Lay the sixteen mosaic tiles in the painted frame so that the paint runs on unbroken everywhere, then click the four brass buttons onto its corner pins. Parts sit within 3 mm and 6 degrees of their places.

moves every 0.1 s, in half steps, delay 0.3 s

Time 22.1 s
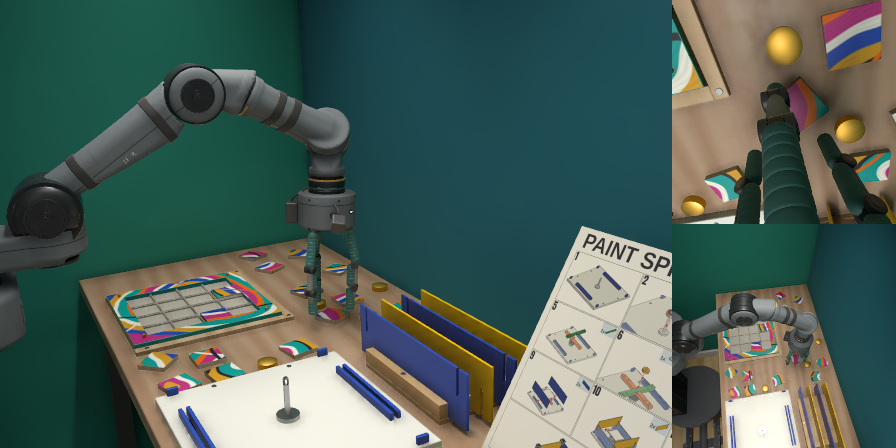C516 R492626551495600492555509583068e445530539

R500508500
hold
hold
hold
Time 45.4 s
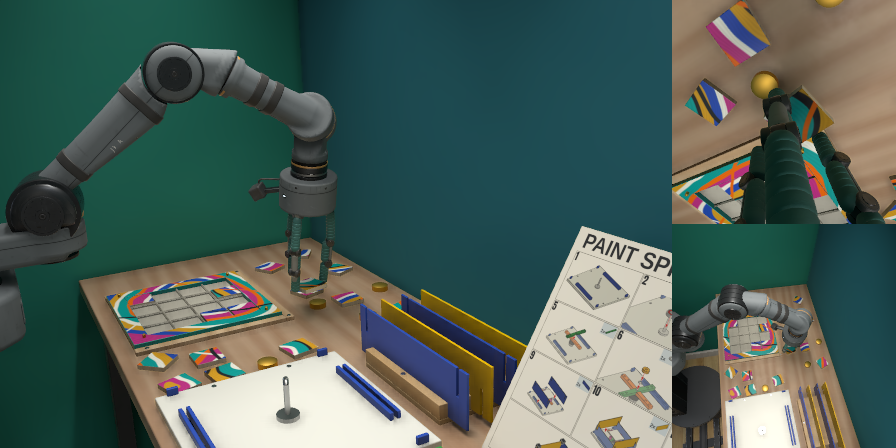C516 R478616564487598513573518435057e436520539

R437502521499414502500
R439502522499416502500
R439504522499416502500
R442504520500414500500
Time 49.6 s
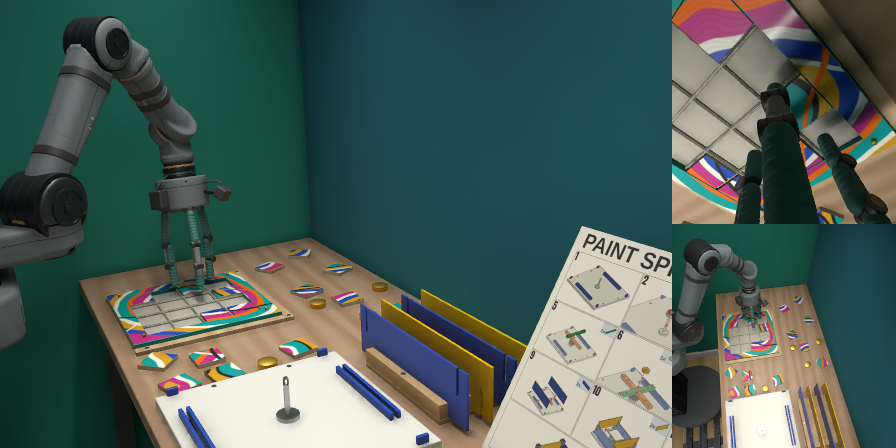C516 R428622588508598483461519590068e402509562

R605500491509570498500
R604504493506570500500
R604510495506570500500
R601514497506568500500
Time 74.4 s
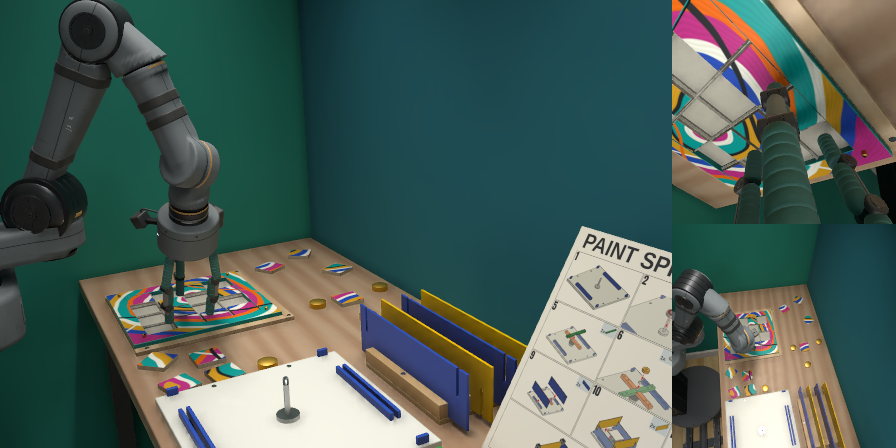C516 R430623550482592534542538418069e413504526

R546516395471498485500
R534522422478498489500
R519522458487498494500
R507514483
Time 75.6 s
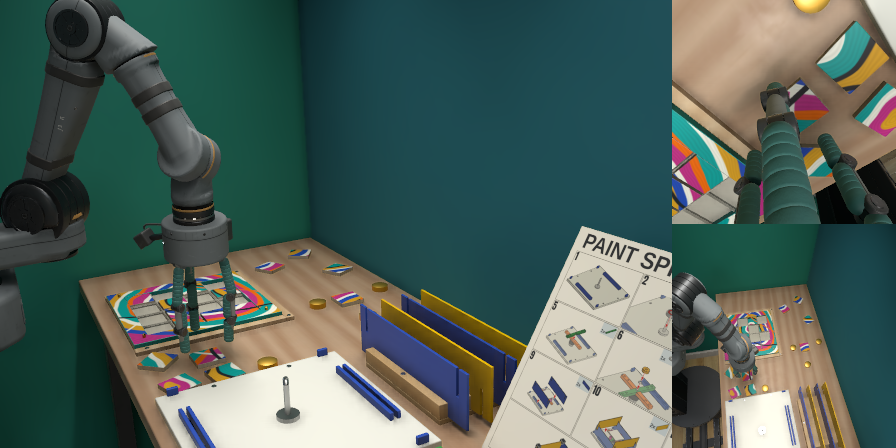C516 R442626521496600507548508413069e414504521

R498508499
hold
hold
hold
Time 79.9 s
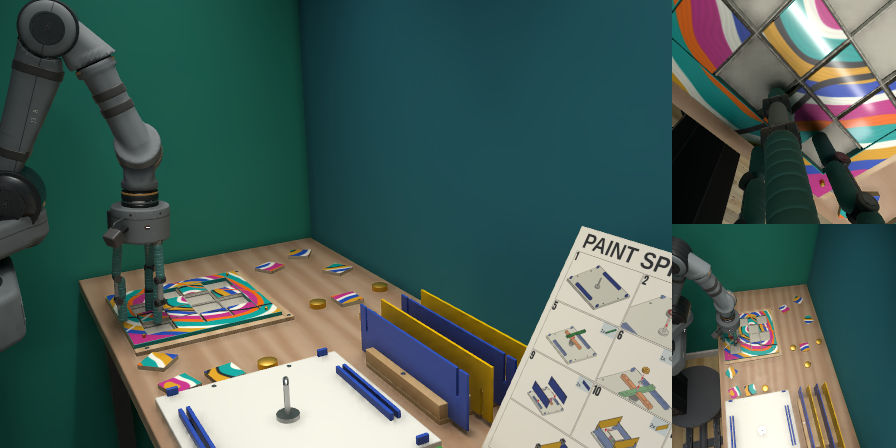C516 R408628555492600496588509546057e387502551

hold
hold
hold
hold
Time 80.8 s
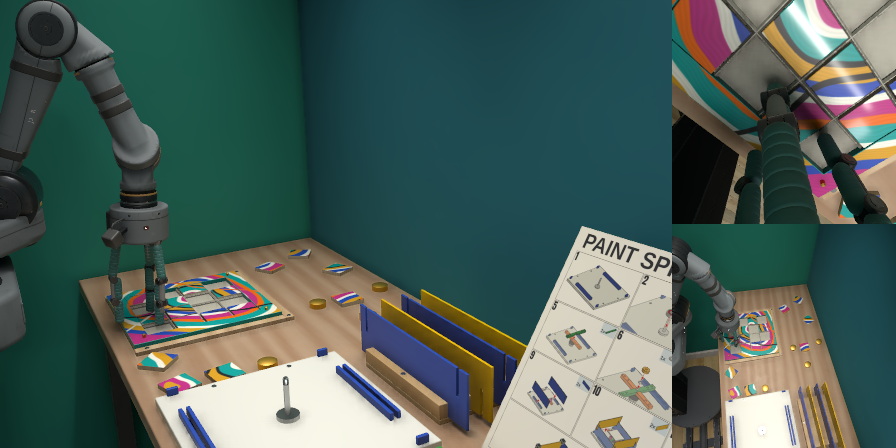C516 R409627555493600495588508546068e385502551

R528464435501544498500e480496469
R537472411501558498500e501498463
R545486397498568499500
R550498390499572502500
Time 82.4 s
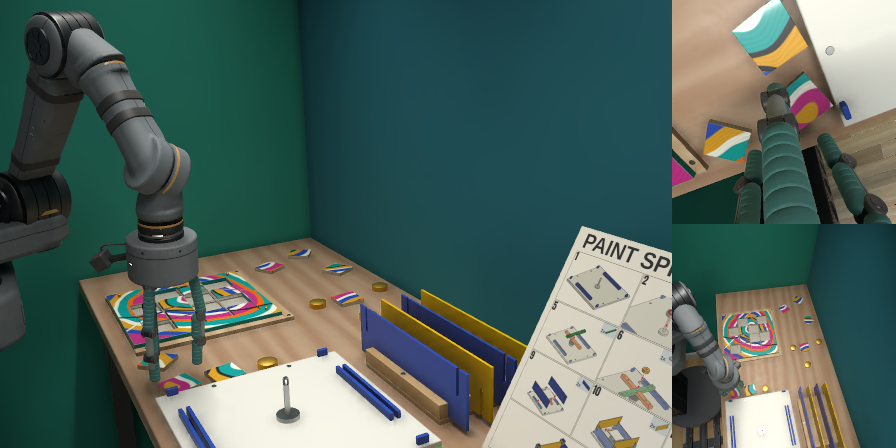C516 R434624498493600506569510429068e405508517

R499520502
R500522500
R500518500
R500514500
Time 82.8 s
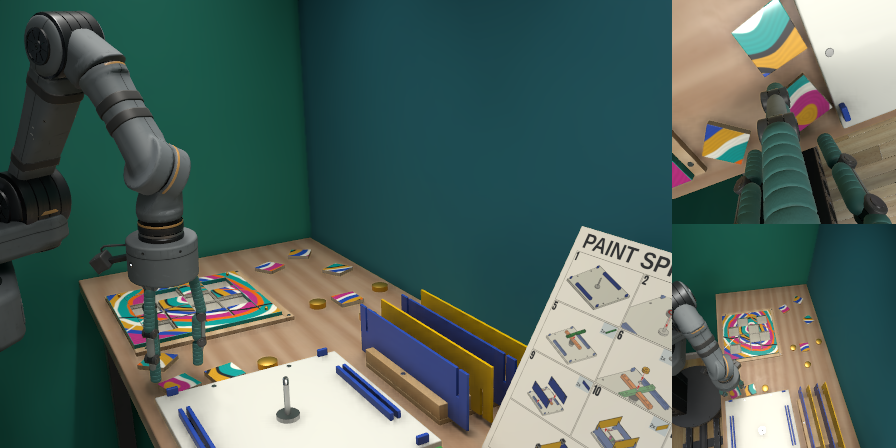C516 R434626498493600506570509429068e406509516

R500508500
R502504501
hold
hold
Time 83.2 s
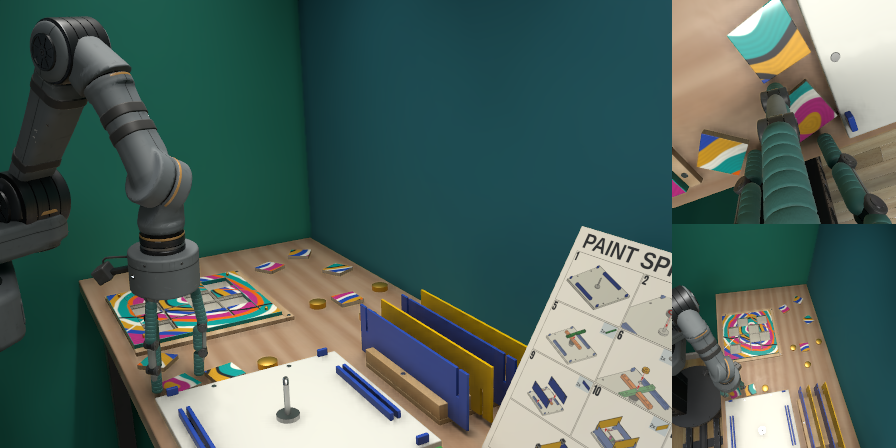C516 R434630498493600506570509429068e407510515

R500498500501500498487
hold
R498500499500500500500
hold
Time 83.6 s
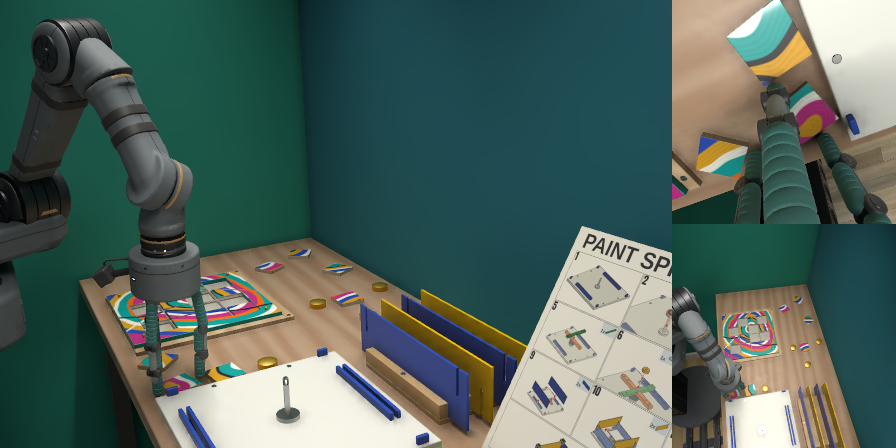C516 R434630498493600506570509429068e408511515

hold
hold
hold
hold
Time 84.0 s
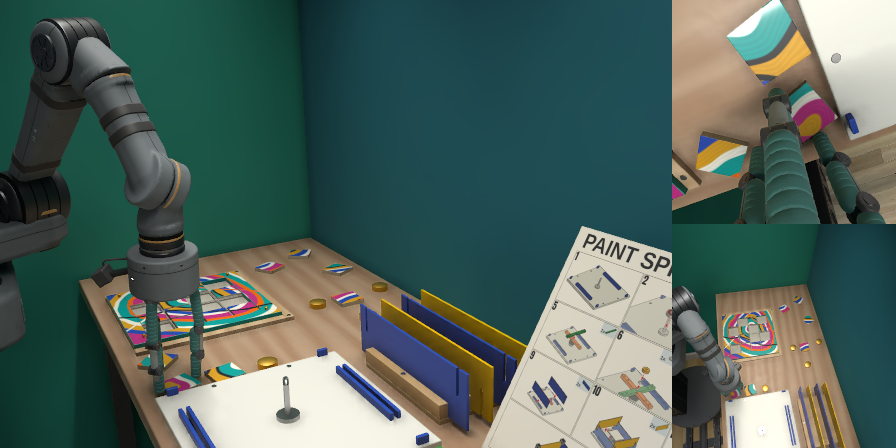C516 R434630498494600506570509429057e407511515

R500494500
R499486502
R502480509
R499474518500502500500
R498466543500504500500
R493460571500506500500
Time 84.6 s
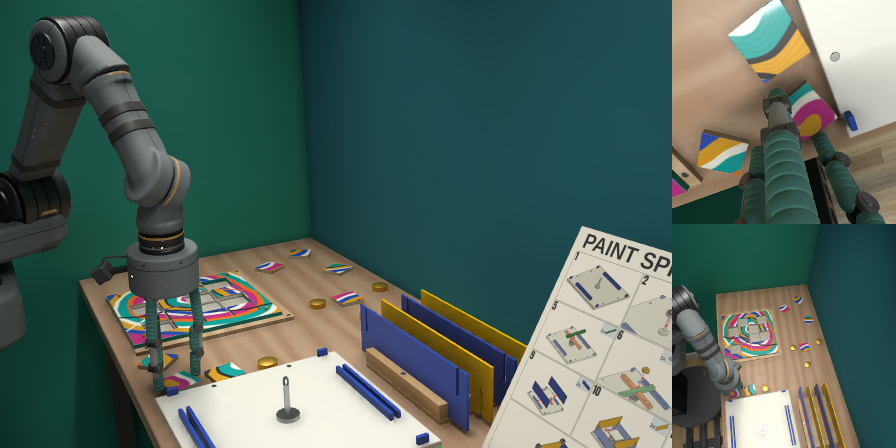C516 R434628499494600506570509429057e406509516

R492462598500510500500
R489470614500512500500
R489482620502512501500
R490492618502510501500
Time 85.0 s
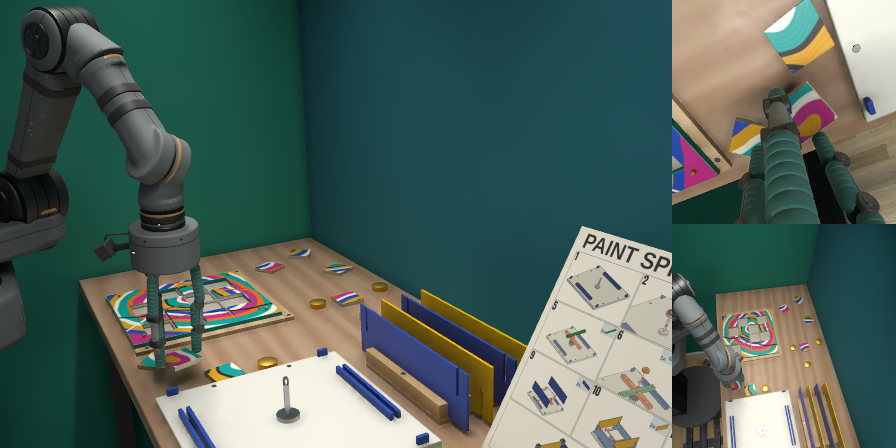C516 R433620510494600506567508426057e398505527

R490498618502512501500
R490500618502512501500
R490504618502512501500
R490508618502512501500e487516552
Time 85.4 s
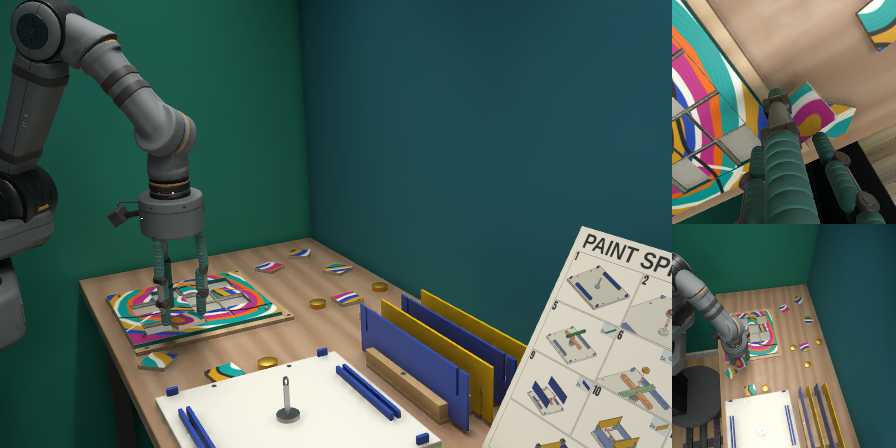C516 R431617533495600506561508421057e392503537

R492512619502512499500
R490514618502512499500
R493516602502510499500
R494520582502508499500
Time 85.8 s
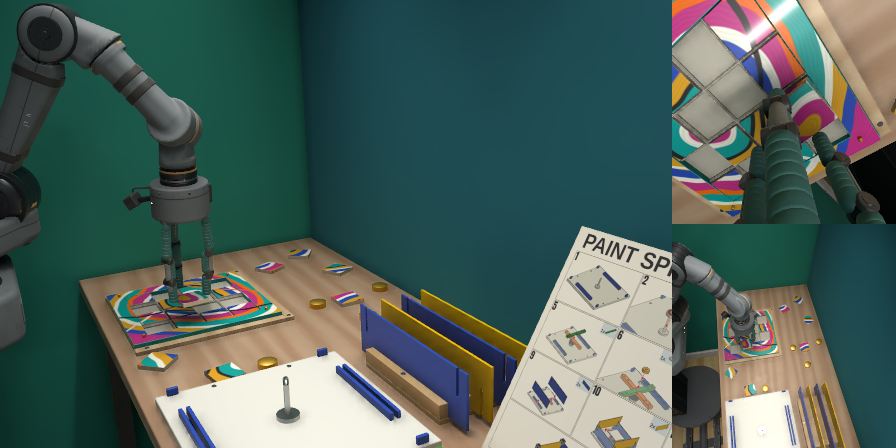C516 R429618562495600506552508415057e388506552

R497520553
R500518527502502501500
R503510509
hold
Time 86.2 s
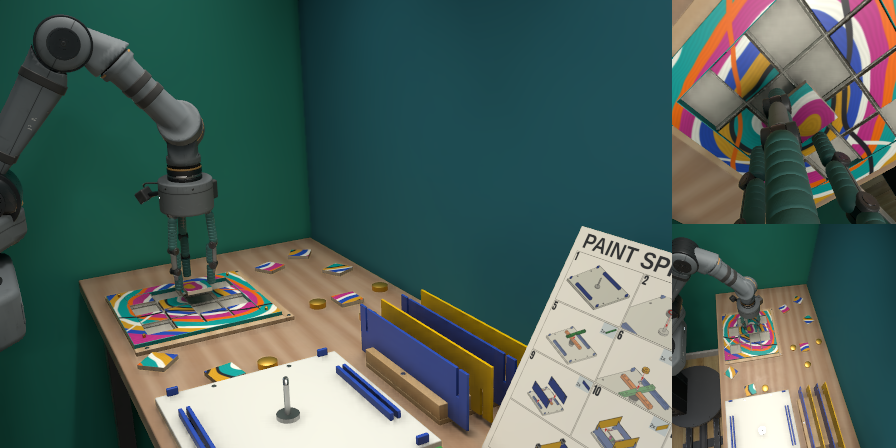C516 R427622583496600507547508412057e389510561

hold
R501500498
hold
hold
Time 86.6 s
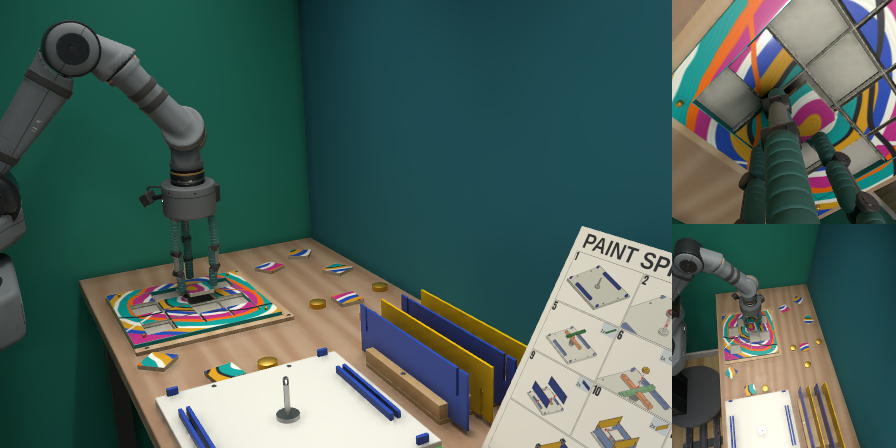C516 R427624585495600507546509412057e390511562

R500500500
R500504500
R501510498499502498500
R501512498
R500510500
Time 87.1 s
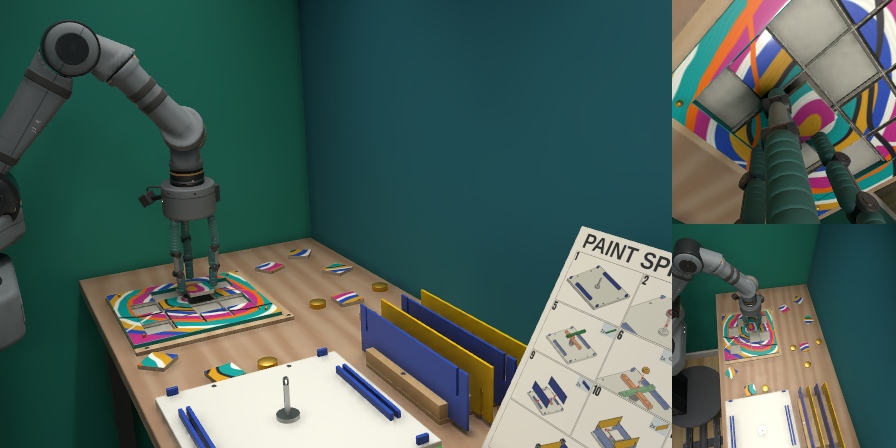C516 R427624585496600508546509412057e390511562

R500510500
R500508500
hold
R500502500
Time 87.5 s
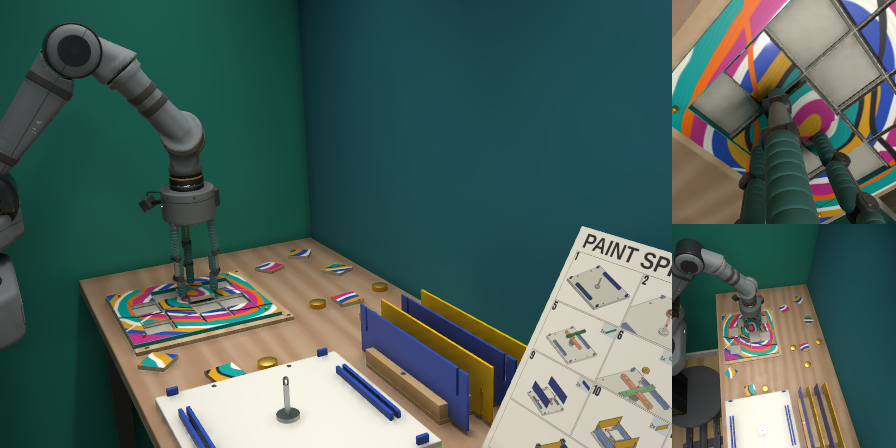C516 R427627585497600507545508411057e391512563

R500500500500500500511
R500500500
hold
hold
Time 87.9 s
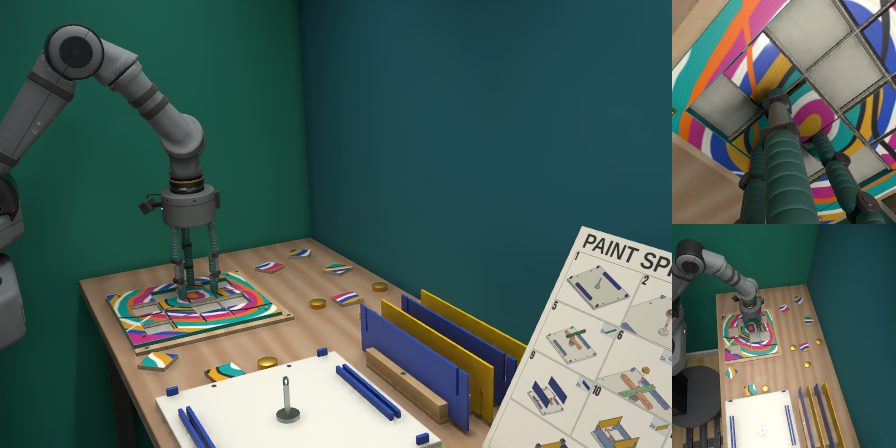C516 R427627585497600507545508411058e391512563

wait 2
R500494500
R502486501
R508478502500504500500
R518474510502508499500
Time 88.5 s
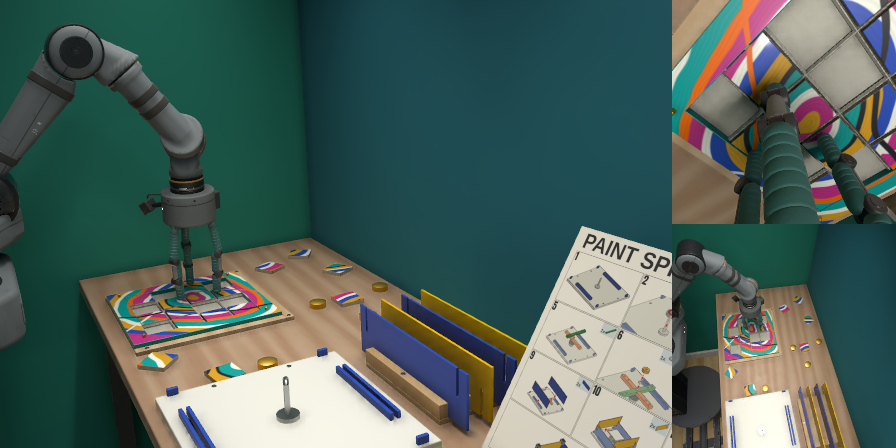C516 R427627585497600507545508411068e391512563

R543468523502518499500
R568464537505530497500
R592474548507542498500
R607486555507548496500
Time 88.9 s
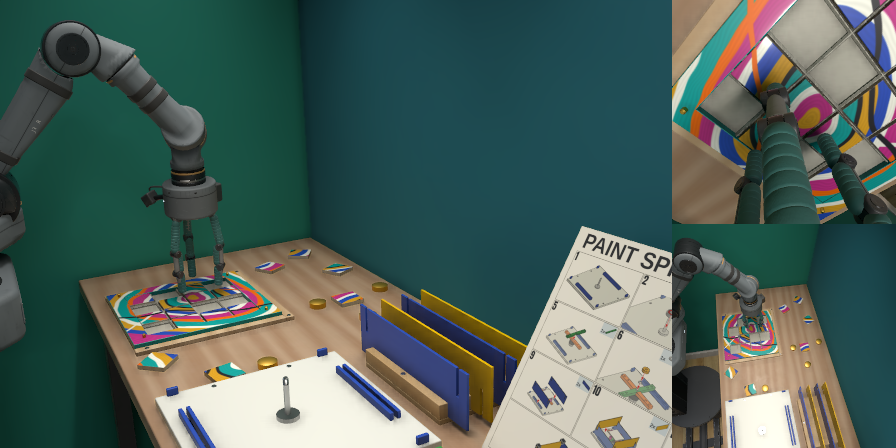C516 R429623586497600508543508410068e390511562

R614494559509550497500
R616498559511550497500
R616502558514550496500
R616506558516552496500
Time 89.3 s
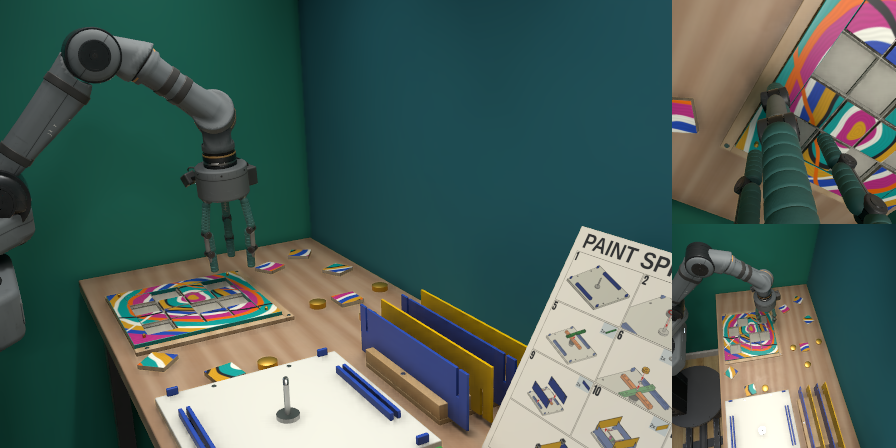C516 R451617597503599512510511401068e404518566

R616510558515552498500
R613514554515548498500
R600518549515542498500
R582520539513534498500
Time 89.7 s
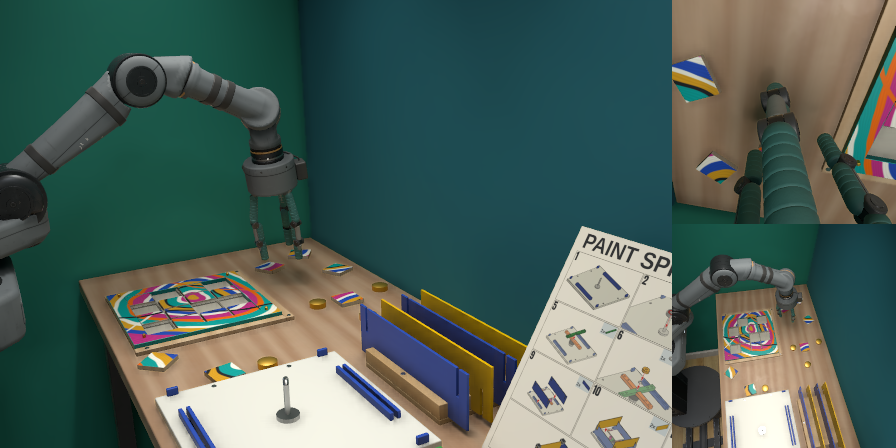C516 R476617609510598517472519406068e421532571

R555522527511524497500
R531522515507512498500
R512512508
R505504504
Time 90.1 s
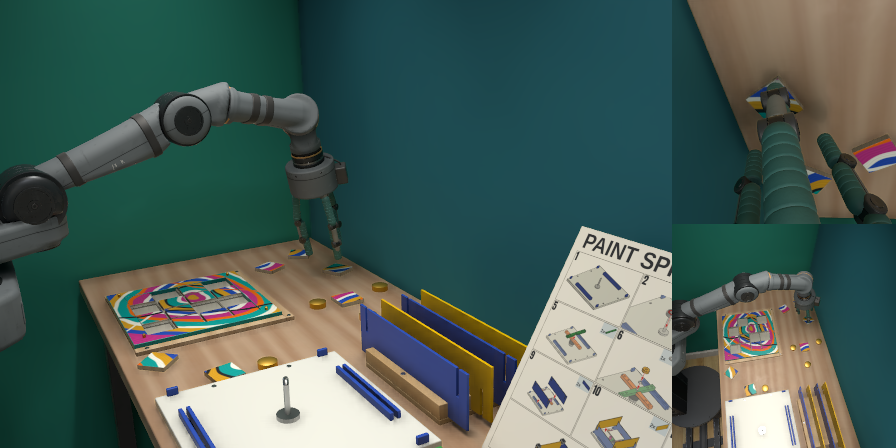C516 R496621618515596522446526420068e434548572

hold
hold
R502512501501502498500
R502522501
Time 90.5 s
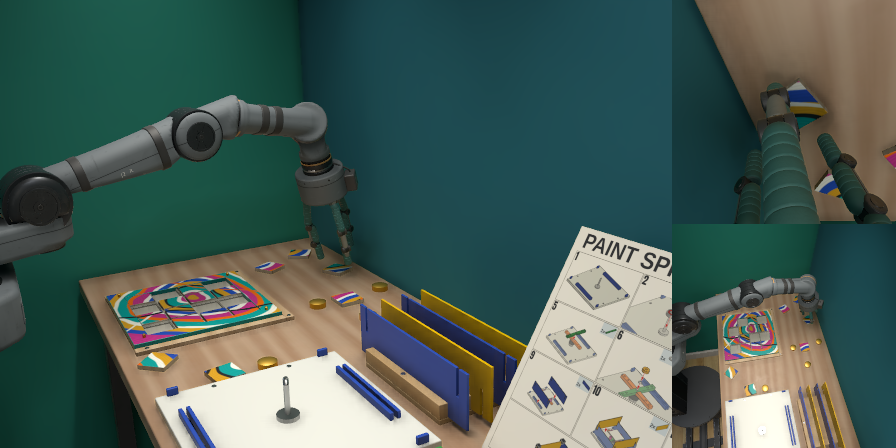C516 R498624620517596523443528423068e435550572

R500524500
R500520500
R500514500
R502508501
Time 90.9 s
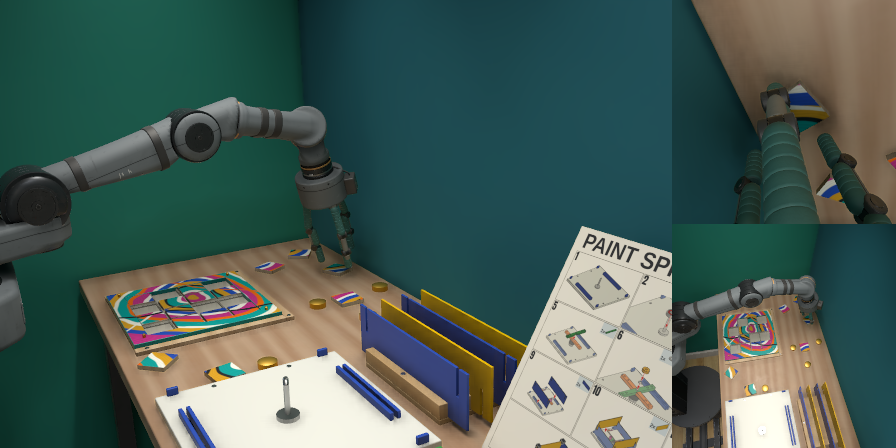C516 R498626620518596523443529423068e435551573

hold
hold
R501500498500500500487
hold
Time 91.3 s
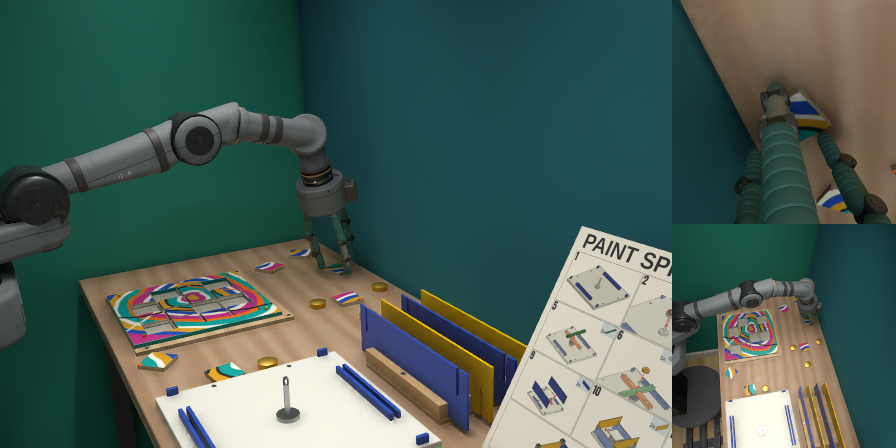C516 R499629620518596523443529423068e435553573

R500500500
hold
hold
hold
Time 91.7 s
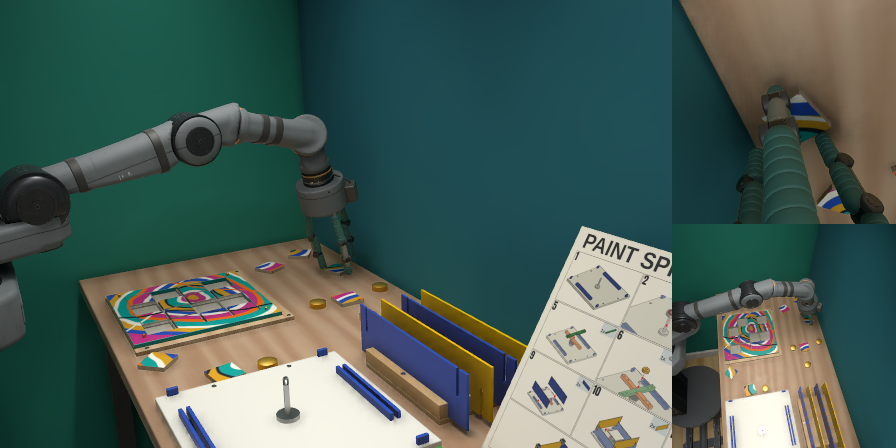C516 R499630620518596523443529423057e435553573

R500494500
R498486499
R496478499500496500500e494492498
R488472497500486500500
R475466495500468500500
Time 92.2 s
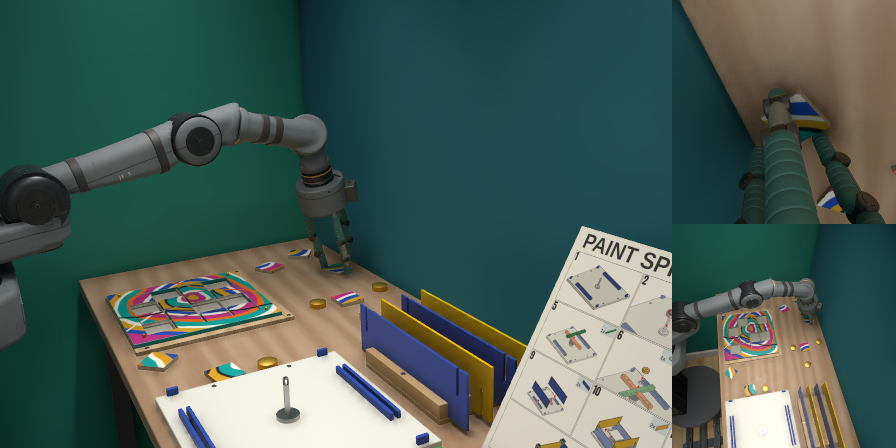C516 R499629620518596523443529423057e435552573

R460462488500448500500
R445468482500430500500
R435478479500418500500
R432488478500412500500
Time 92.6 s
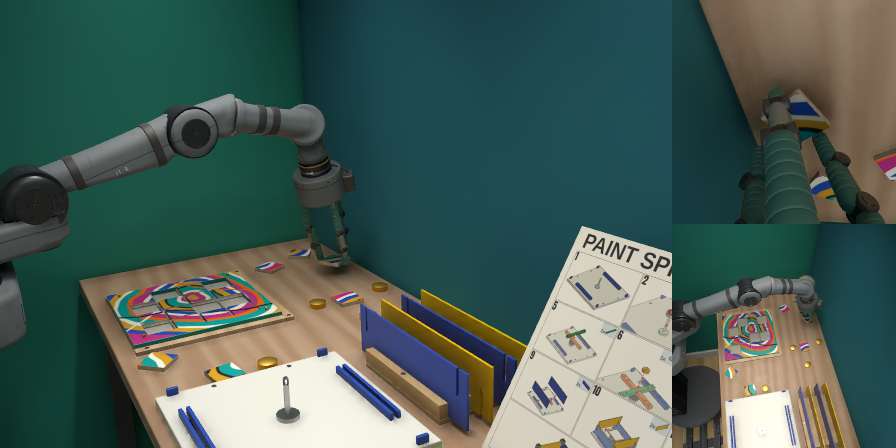C516 R495622619514596526458529414057e433545571

R430492475499410502500
R431494473499410502500
R431494473499412502500
R431496471498412501500
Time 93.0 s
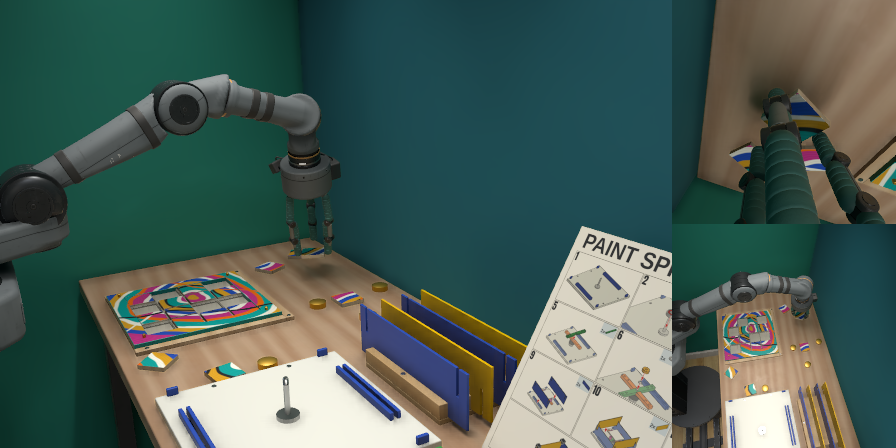C516 R481618614497596529516530406057e432536566

R431496471498410501500
R434498470499410502500
R434500470499412502500
R436502470498412501500
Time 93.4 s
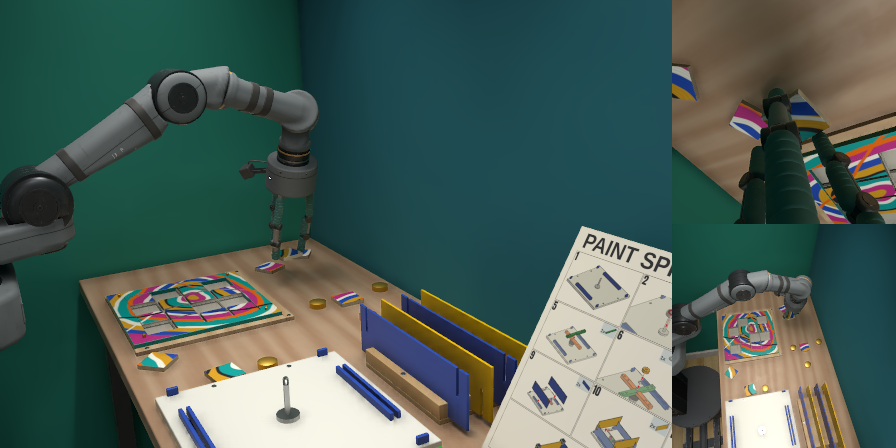C516 R466616609480596521571529436057e431532565

R436502470498410501500
R438504469498410499500
R439504467498412499500e454474522
R438504469498412501500e448474522
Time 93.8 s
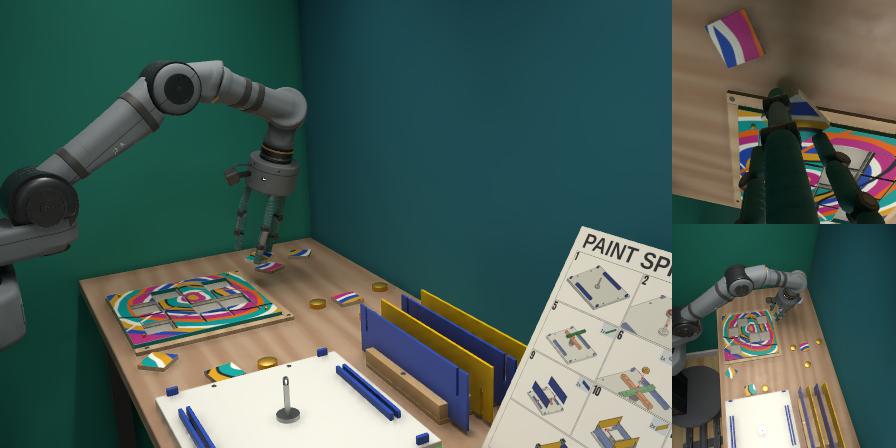C516 R454616603471596506595529486057e428529567

R441506472498410501500
R443508473498410499500
R444508471498412499500
R443508473498412499500
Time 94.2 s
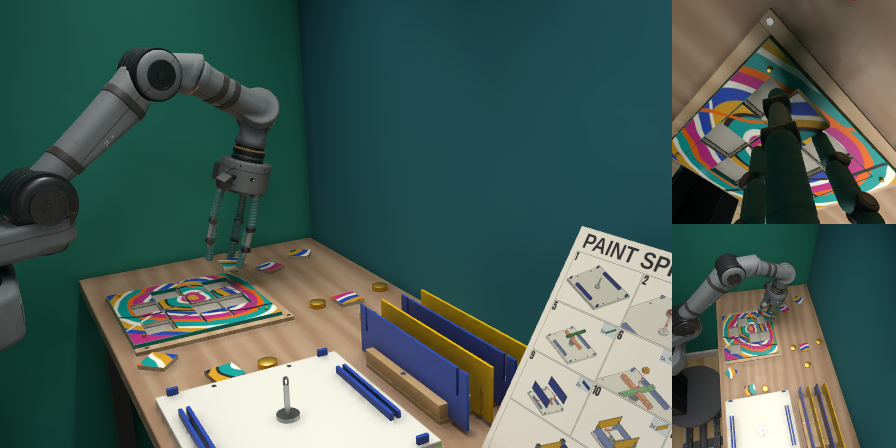C516 R439617596476596484578529555057e416521572

R445510475498412499500
R447510476498414499500
R446510478498416499500
R452512479498426499500
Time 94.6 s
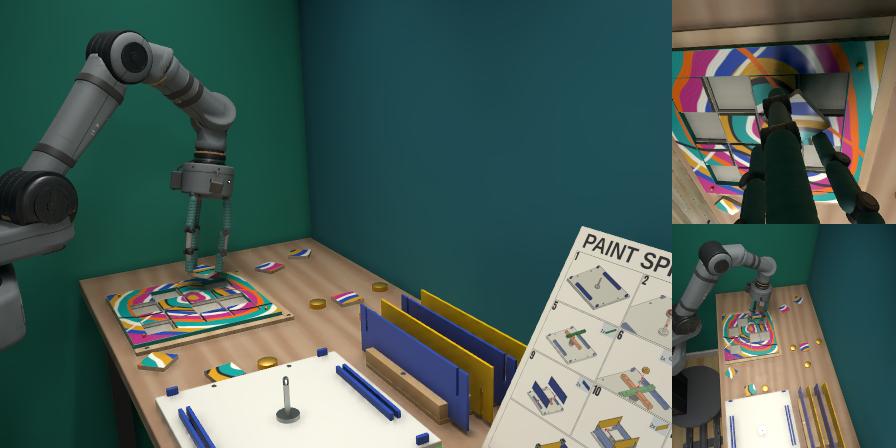C516 R427619590492596472526529592057e402513572

R461512484498440499500
R476512491499460502500
R489510495499480502500
R497506497
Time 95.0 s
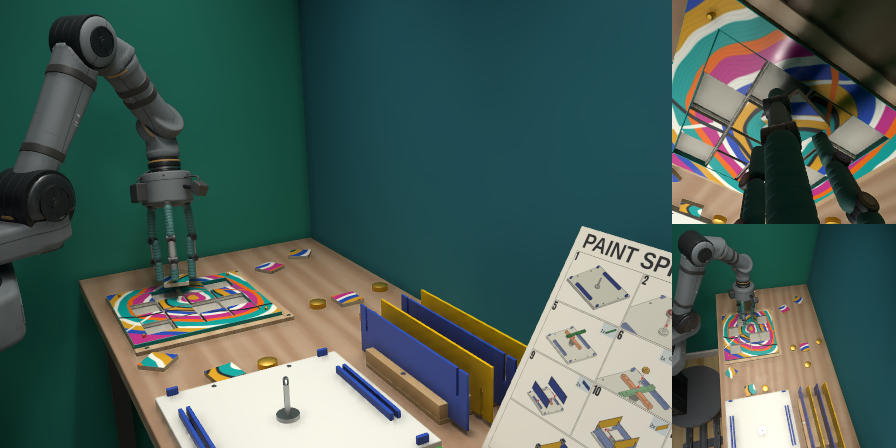C516 R416622585510595472469530590057e389507570

R498502499500500500500
hold
hold
R500506500499500502500
